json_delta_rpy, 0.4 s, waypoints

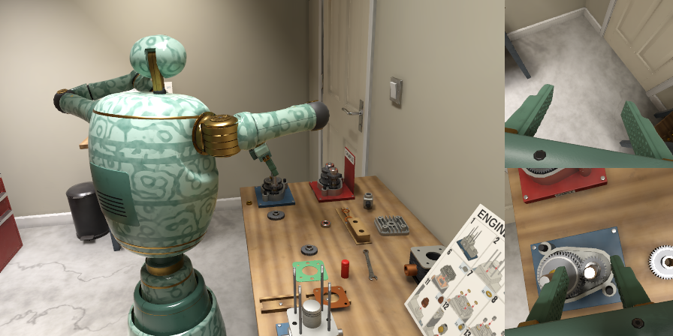R 440 -161 129, 30 -33 -90, -75 -66 -1, 49. L 482 413 307, 70 -3 -71, -4 -100 -1, 79. Base. Camera -711 -937 691, 74 56 -37, 59 -81 -6

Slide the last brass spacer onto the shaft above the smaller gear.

{"right": {"position": {"x": -26.1, "y": 23.8, "z": 4.6}, "rotation": {"roll": 2.3, "pitch": 2.2, "yaw": -0.2}, "grip": 0.48}, "left": {"position": {"x": 0.3, "y": 0.0, "z": -0.4}}, "base": {"forward": -0.1, "left": -0.2, "turn_left": 0.0}}
